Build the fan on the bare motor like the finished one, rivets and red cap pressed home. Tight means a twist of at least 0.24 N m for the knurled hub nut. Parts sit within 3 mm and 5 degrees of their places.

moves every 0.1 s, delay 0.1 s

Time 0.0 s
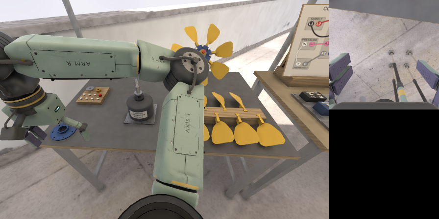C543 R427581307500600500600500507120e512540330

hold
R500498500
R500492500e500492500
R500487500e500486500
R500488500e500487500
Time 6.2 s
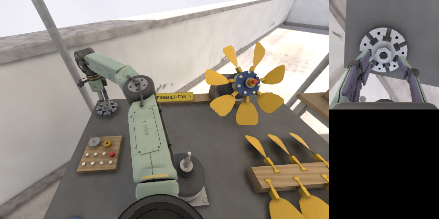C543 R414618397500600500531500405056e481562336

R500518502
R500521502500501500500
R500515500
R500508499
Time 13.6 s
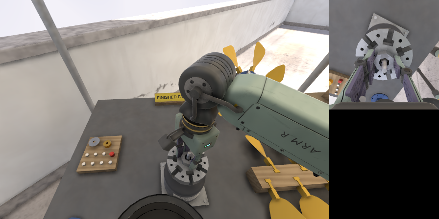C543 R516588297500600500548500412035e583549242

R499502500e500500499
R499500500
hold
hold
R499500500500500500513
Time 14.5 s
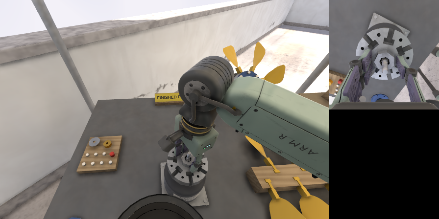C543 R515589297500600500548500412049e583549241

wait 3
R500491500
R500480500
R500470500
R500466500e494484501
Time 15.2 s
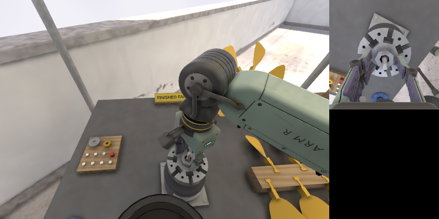C543 R515584297500600500548500412049e582547242

R500469500e494484500
R500478500
R500489500
hold
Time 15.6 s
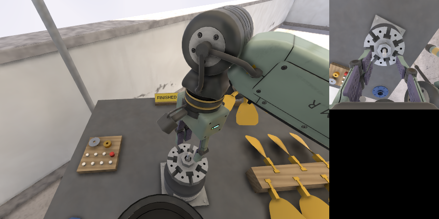C543 R515572297500600500548500412048e580541242

hold
hold
B498499497
B494495487
B487490473
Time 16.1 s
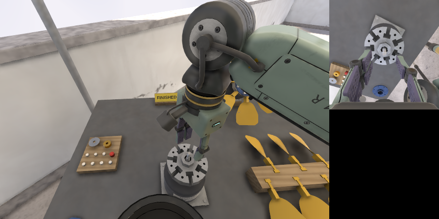C543 R515571297500600500548500412049e580541242

B481485458
R502499499 B475482447
B471479438
B467476431
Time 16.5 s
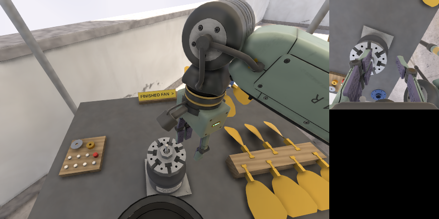C543 R516571297500600500548500412049e580541242

B466475428
B467476429
B467477430
B470479437
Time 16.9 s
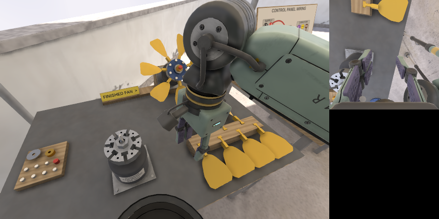C543 R516571297500600500548500412049e580541242

B474482446
B481486458
B487490471
B494495485
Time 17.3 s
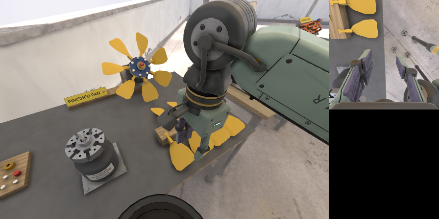C543 R516571297500600500548500412049e580541242

hold
hold
hold
hold
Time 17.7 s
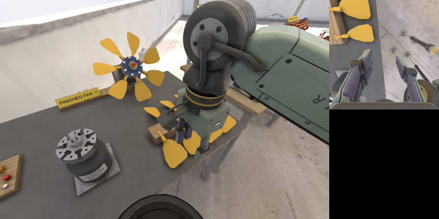C543 R516571297500600500548500412049e580541242

hold
hold
R502493507500500500477
R504488517500502500500
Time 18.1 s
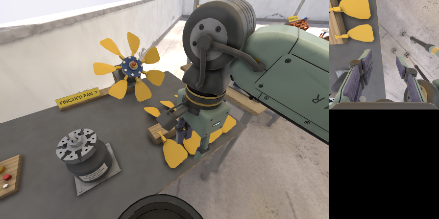C543 R516571297500600500548500412049e580541242

R507497533501507498500e499495525
R510510546502513496500e500501536
R511518552502518496500e499504540
R511521552502521495500e497502537
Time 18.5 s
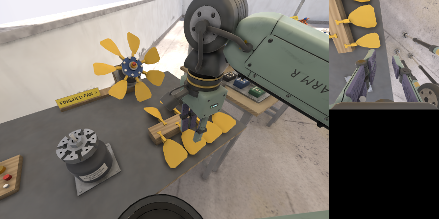C543 R519570310503600500539499408028e580540252

R512522552502522494500e495500537
R512522550502523493500e492499536
R511522549502524493500e490499536
R510522548501525493500e488497536
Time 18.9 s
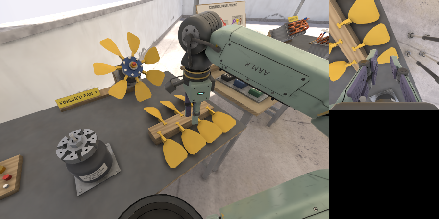C543 R524579332510599499508498400026e577540268

R510521547501525493500
R511521546500524493500
R511522546499524493500
R511523547499525494500
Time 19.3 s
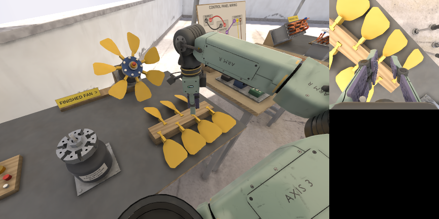C543 R528588352519598493472499404026e571538284

R510523547499524494500
R511523548498524494500
R510524548497523495500e469514544
R511526549497522495500e465518544
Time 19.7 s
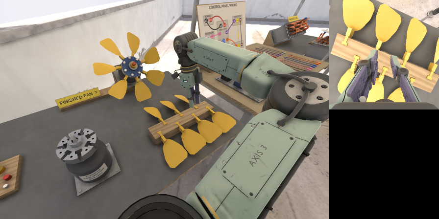C543 R533598371523596481440499420026e561542303

R510527549498520495500
R510527547498518496500
R507526535499512497500
R504522521500506498500
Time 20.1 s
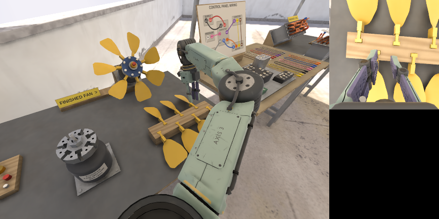C543 R537608392520593469419499442026e544552322

R502513510
hold
hold
hold
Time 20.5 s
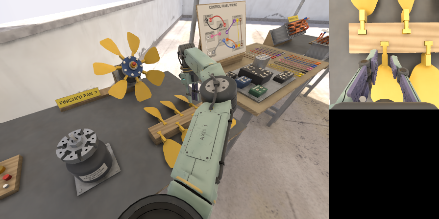C543 R538614397520592468416500446026e538558327

hold
hold
R500500501
hold
R500501501
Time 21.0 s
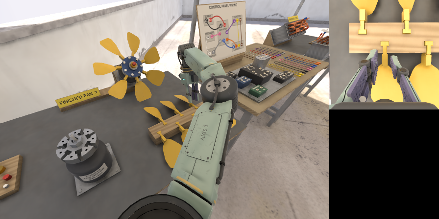C543 R538614397520593468416500446026e538558327

hold
hold
hold
R498508500
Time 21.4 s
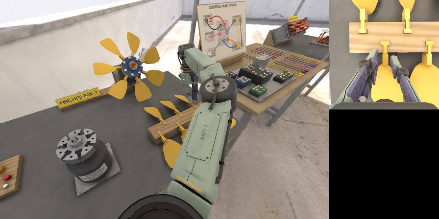C543 R538614398520593468416500446026e538558328

R497515501500499500500
R497518501
R499513500
R500507500
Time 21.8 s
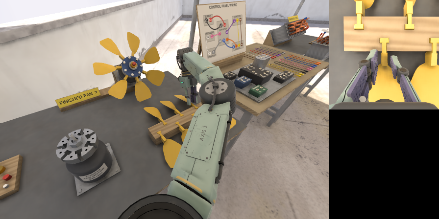C543 R537620398521593468416500445026e538560328

hold
hold
R500500500500500500481
hold
hold
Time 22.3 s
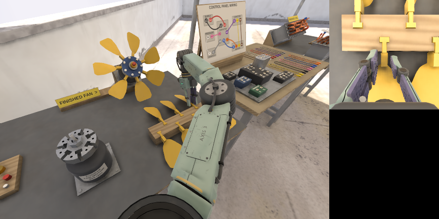C543 R537621398521593468416500445025e538561328

hold
hold
hold
hold
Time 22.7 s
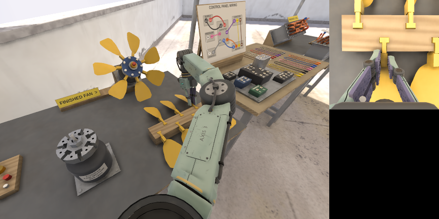C543 R538621398521593468416500445013e538561328

hold
hold
hold
R499491500
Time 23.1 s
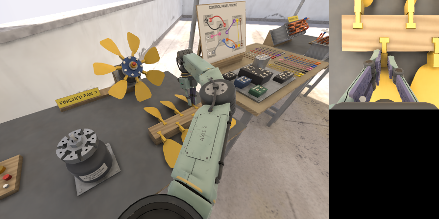C543 R538621398521593468416500445013e538561328

R498479500
R493465496501502500500
R486458490501505501500
R475458482502510501500
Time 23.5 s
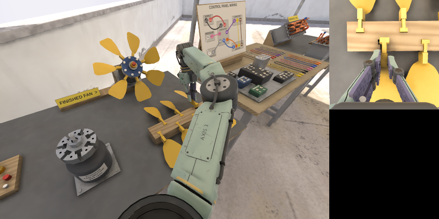C543 R535611397520593469415501447013e538557327

R466463474502514500500
R460471470503516500500
R458476469503517500500
R456479468503518500500
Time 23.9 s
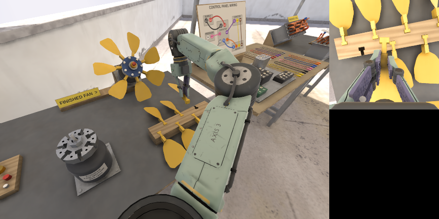C543 R521597386514594470406503465013e543546321

R455481468503519500500
R455484467503520500500
R455486467503521500500e504485488
R456487468504521499500e506497494
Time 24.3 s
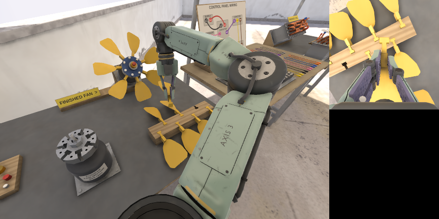C543 R502589372508596473400506492013e546537314

R455487468504521498500e505503498
R456487468503521498500e501505502
R454487467503521498500e496498502
R455487468503521498500e493498505
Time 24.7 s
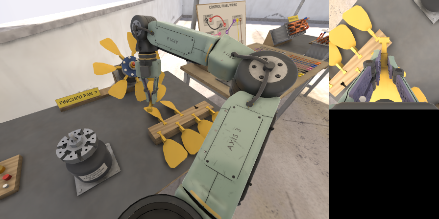C543 R483583358503597477403508523013e547536312

R455488468502520497500e489500509
R455489468502519497500e485501511
R453489467502519497500e480502514
R452490466502518497500e476506518
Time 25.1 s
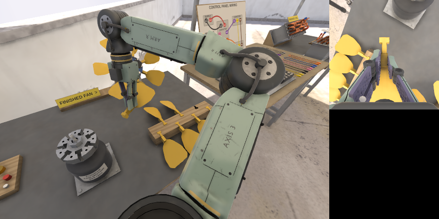C543 R464578345502598481414511550013e543535315

R453494466501517497500e472502517
R456500468501515498500e471504517
R460505471501512498500e472502514
R474511481500507499500
